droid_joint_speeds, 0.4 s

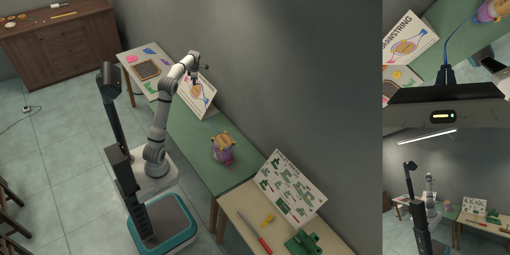R joints -36 31 72 0 77 67, 555 357 453, 0 1 -100, -51 -86 -1, 3. Torso joints 611. Base. Camera -224 -936 1718, 33 57 -76, 86 -52 -2

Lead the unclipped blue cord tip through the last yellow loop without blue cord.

[0.30, -0.03, 0.44, 0.00, -0.42, -1.16, 1.00, 0.000, 0.000, 0.000, 0.000]
